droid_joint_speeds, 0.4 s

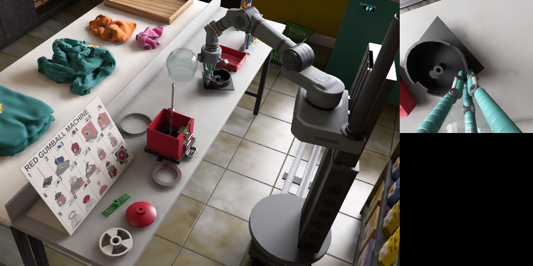R joints 32 1 73 63 -14 51 -65, 590 -339 43, 0 0 -100, -32 95 0, 9. Torso joints 817. Base. Camera 270 1457 1362, 13 -72 -68, -96 -25 8

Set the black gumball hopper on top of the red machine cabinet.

[-0.24, 0.17, -0.74, 0.70, 0.00, 0.05, 1.15, 1.00, 0.000, 0.000, 0.000, 0.000]
